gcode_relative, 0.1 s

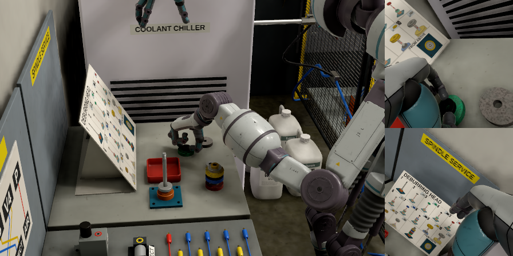R 651 -240 456, 0 0 -100, 100 0 0, 119, tips 21 -14 152, 30 130 154, 6 130 155. L 607 -139 13, 3 -2 -100, -76 65 -3, 15, tips 24 -34 133, 26 -81 136, 8 -56 78. Camera 960 1407 1033, -21 -84 -51, -97 24 0

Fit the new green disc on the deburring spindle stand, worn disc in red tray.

T2 G91 G1 X0.0 Y0.0 Z0.0 A0.0 B0.0 C0.0 S15.8
